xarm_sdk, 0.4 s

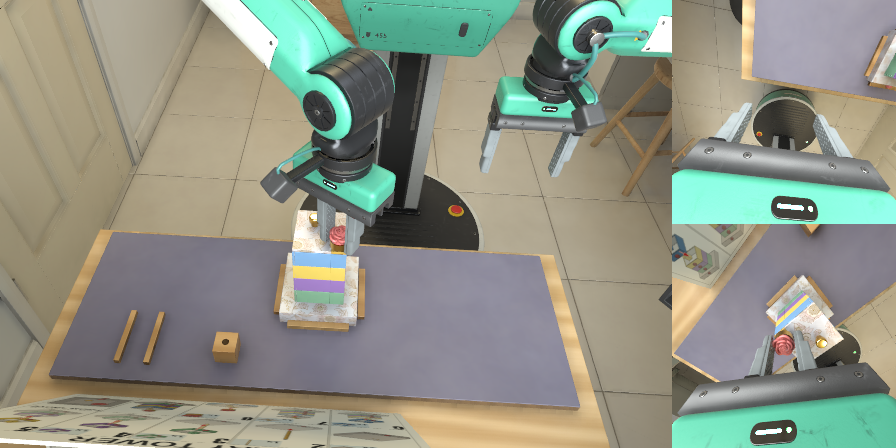R 638 -113 931, 1 0 -100, -52 -85 0, 27. L 506 124 961, 0 0 -100, 3 -100 0, 84. Base. Camera 1078 -93 1432, -68 -4 -74, -9 100 3
right.set_servo_cartesian([638.4, -112.6, 930.9, -179.8, -0.5, -31.5])
right.set_gripper_position(210)
left.set_servo_cartesian([506.0, 123.8, 961.4, 179.9, -0.2, 1.8])
left.set_gripper_position(652)
base.move(0.0, 0.0, 0.0)

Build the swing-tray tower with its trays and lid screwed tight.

right.set_servo_cartesian([638.1, -113.3, 930.9, -179.2, 0.1, -88.2])
right.set_gripper_position(203)
left.set_servo_cartesian([506.0, 123.6, 961.5, 179.9, -0.2, 1.8])
base.move(-0.1, 0.0, 0.0)
